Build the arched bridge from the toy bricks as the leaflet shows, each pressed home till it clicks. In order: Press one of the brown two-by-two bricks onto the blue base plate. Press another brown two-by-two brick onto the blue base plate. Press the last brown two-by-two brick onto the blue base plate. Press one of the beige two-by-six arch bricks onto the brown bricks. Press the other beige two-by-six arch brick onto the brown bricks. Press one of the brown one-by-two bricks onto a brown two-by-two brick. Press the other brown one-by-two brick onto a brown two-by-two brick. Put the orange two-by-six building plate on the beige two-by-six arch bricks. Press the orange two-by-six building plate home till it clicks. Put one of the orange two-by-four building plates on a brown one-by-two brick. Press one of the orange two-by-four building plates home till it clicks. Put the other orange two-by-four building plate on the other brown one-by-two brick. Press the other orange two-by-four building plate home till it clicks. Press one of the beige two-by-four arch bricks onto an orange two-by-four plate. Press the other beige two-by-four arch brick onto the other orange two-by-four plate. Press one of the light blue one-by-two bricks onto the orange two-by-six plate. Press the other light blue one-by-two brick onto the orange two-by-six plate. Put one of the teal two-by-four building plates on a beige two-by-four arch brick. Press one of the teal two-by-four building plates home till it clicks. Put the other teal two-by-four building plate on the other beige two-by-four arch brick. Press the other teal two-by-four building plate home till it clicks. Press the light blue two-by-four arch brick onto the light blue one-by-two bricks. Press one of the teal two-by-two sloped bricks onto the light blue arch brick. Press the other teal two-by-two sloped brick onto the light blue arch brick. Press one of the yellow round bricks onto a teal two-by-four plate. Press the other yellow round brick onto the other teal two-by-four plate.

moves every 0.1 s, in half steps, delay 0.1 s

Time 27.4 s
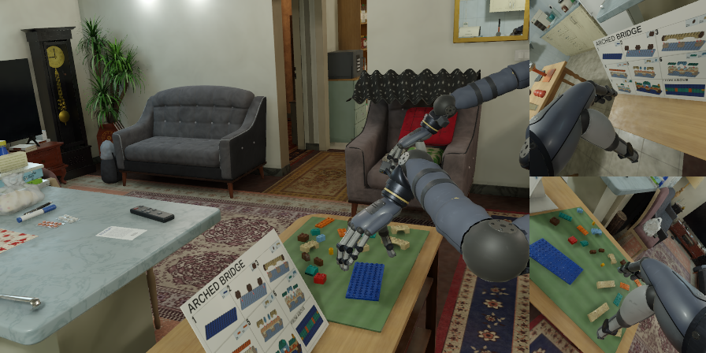C516 R609613639500600500402500520096t515488623i521606624m504606625r487607622l472604602e709542632 L548622501500600500597500523096t515512623i521394624m504394625r487393622l472396602e582585428

hold
R498500500
hold
R500492500e500490498 L502492500e500488500
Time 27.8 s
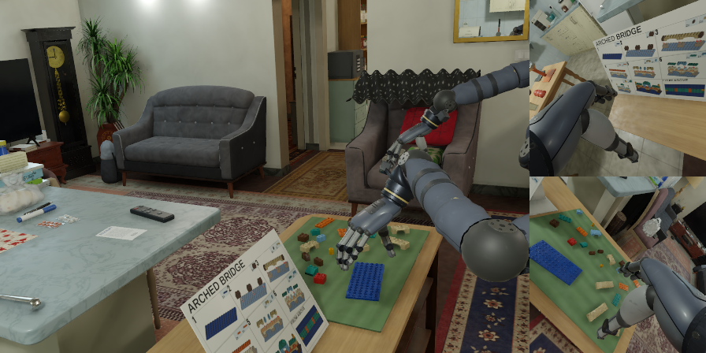C516 R609611639500600500402500520096t515488623i521606624m504606625r487607622l472604602e710542632 L547622501500600500597500523096t515512623i521394624m504394625r487393622l472396602e582585428

R500480500e500476498 L500478500e500474500
R500464500e502466500 L500464500e500464502
R500452500e504462500 L500452500e500458502
R500452500e502460498 L500452500e500458502
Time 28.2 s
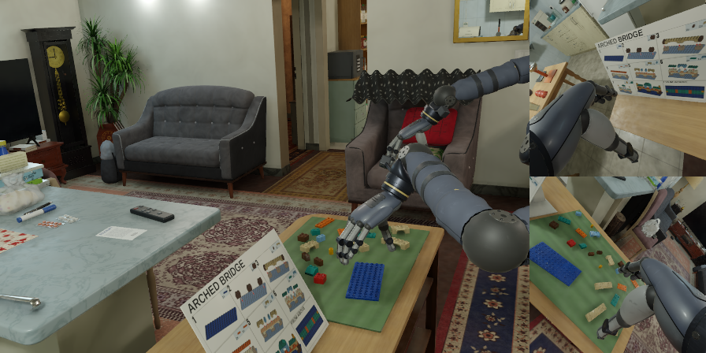C516 R609607639500600500402500520096t515488623i521606624m504606625r487607622l472604602e710537632 L547617501500600500597500523096t515512623i521394624m504394625r487393622l472396602e582581428

R502460500e502462498 L500458500e500460500
R500464500e502464500 L500462500e500462500
R500464500e502464500 L500464500e500464500
R500464500e500462500 L500466500e500466500
